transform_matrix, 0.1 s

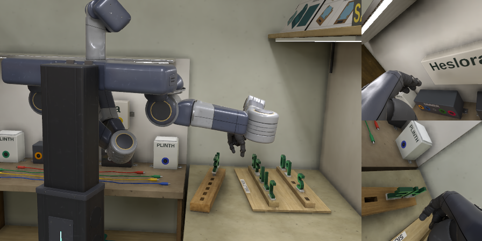R 497 -381 1028, 15 -13 -98, 68 74 1, 24, tips 15 19 124, 15 74 126, 7 43 74, -10 40 66, -21 40 59. L 388 228 1181, 34 20 -92, -53 -77 -36, 96, tips 15 12 123, 21 -106 124, 4 -106 125, -13 -107 122, -28 -104 102. Base. Camera -1126 -644 1462, 94 29 -19, 30 -95 3
right matrix: -0.719 0.678 0.153 0.497 0.664 0.735 -0.133 -0.381 -0.202 0.006 -0.979 1.028; gripper: 0.024; thumb: 0.015 0.019 0.124; index: 0.015 0.074 0.126; middle: 0.007 0.043 0.074; ring: -0.010 0.040 0.066; little: -0.021 0.040 0.059
left matrix: 0.780 -0.526 0.338 0.388 -0.605 -0.771 0.197 0.228 0.156 -0.358 -0.920 1.181; gripper: 0.096; thumb: 0.015 0.012 0.123; index: 0.021 -0.106 0.124; middle: 0.004 -0.106 0.125; ring: -0.013 -0.107 0.122; little: -0.028 -0.104 0.102
base: 0.000 0.000 0.000

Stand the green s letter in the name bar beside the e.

right matrix: -0.613 0.784 0.094 0.495 0.776 0.620 -0.116 -0.399 -0.149 0.002 -0.989 1.029; middle: 0.007 0.043 0.073
left matrix: 0.780 -0.526 0.338 0.387 -0.605 -0.771 0.197 0.228 0.157 -0.359 -0.920 1.182
